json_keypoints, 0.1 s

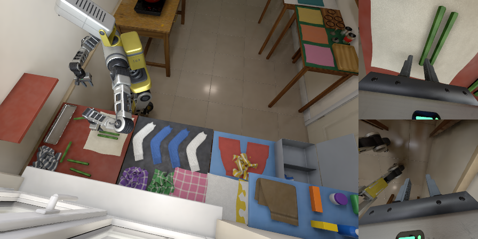R 345 -81 834, 0 0 -100, 99 -17 0, 39. L 300 322 829, 0 0 -100, 45 89 0, 29. Base. Camera -36 958 1980, -16 -41 -90, -94 33 2
{"right": {"points": [344.7, -80.7, 954.1, 315.8, -76.3, 834.0, 373.8, -86.1, 834.1]}, "left": {"points": [300.4, 321.6, 948.9, 311.3, 343.5, 828.9, 289.3, 299.7, 828.9]}, "base": [0.0, 0.0, 0.000]}

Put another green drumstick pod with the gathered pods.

{"right": {"points": [344.8, -80.7, 954.0, 316.0, -76.3, 833.9, 373.9, -86.1, 834.0]}, "left": {"points": [329.5, 287.4, 948.8, 339.4, 310.9, 828.8, 319.4, 263.9, 828.8]}}
